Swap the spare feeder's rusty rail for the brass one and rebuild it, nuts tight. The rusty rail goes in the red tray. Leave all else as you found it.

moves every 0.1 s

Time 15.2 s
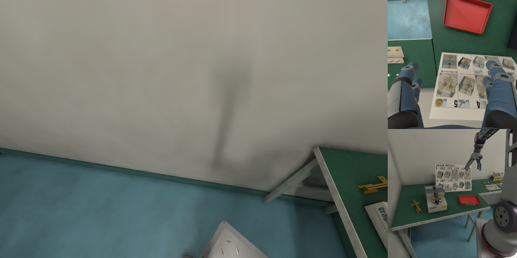C550 R679573154500600500517500598126t518426647i518574647m482574647r482426647e597482190 E539550

E404486
E375482
E352478
E337476
E331475
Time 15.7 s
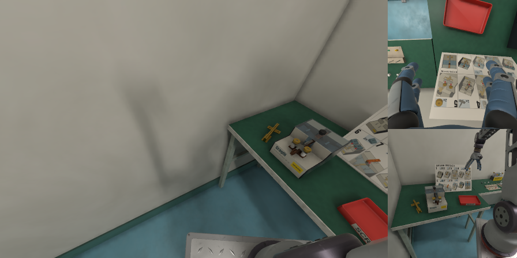C545 R690575274500600500456500590126t518426647i518574647m482574647r482426647e602484255 E503545

E333475
E344477
E363479
E390483
E422488
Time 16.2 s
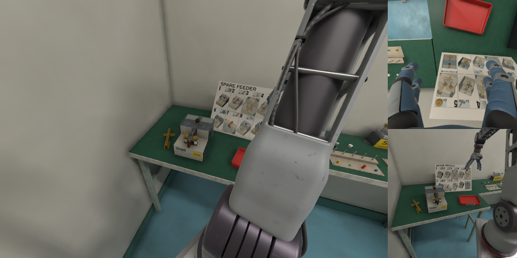C538 R594578400500600500404500529126t518426647i518574647m482574647r482426647e549486322 E456538

hold
hold
hold
hold
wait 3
R493501500t500502500i500498500m500498500r500502500
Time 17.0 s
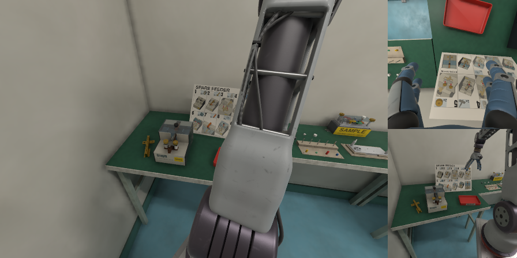C537 R575578409500600500402500518126t518426647i518574647m482574647r482426647e538487327 E450537

R483503501t500506500i500494500m500494500r500506500
R466506502t500509500i500491500m500491500r500509500
R453509502t500510500i500490500m500490500r500510500
R442512502t500509500i500490500m500490500r500510500
R437512502t500507500i500490500m500490500r500510500
